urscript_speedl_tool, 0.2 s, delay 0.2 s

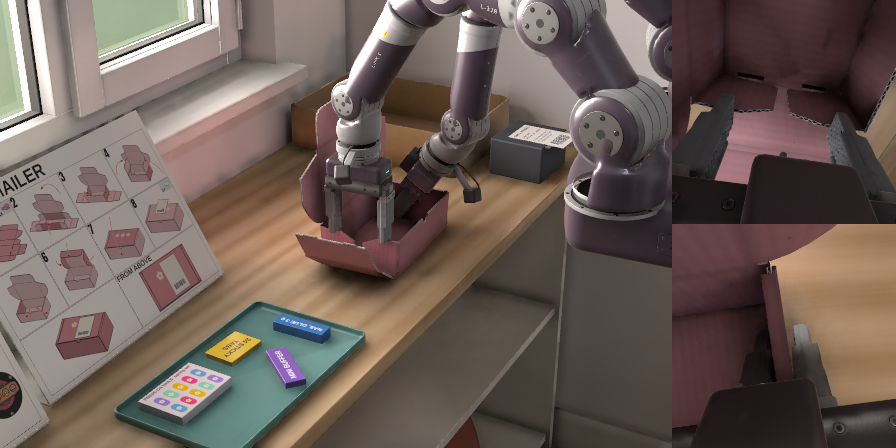R 99 851 1831, -46 82 34, 45 -11 89, 18. L 22 797 1630, 0 100 0, 89 0 -46, 79. Base. Camera 877, -1 44 90, 100 2 0

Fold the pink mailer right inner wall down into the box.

speedl(in_tool([0.019, -0.001, -0.019, 0.14, 0.00, 0.12]), a=5) # right
rq_move(217) # right
speedl(in_tool([-0.001, -0.001, -0.045, -0.01, -0.01, -0.02]), a=5) # left
rq_move(38) # left
set_base([0.000, 0.000, 0.00])
